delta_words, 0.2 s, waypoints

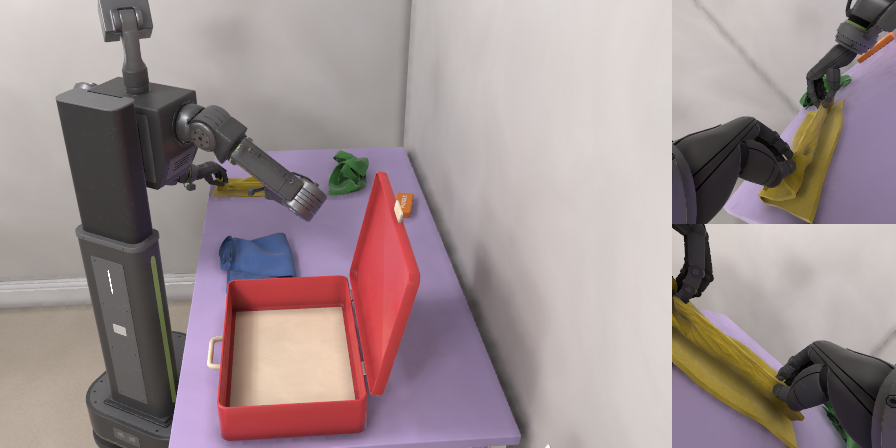R -206 1061 2073, -3 79 61, -4 -61 79, 0, tips 14 38 102, 18 48 106, 3 49 107, -11 41 102, -24 43 92. L -375 1060 2071, 44 83 35, -64 56 -53, 1, tips 15 -37 102, 19 -50 106, 4 -50 106, -11 -43 102, -24 -45 92. Base. Camera 1097, 0 51 86, 100 0 0

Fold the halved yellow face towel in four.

R down 5 near 4 tipaway 0t501516492i498486494m501490496r500501500l500501500 L down 5 near 3 tipaway 0 close 1t500483491i499514494m500507496r500499500l500500500 B500500500
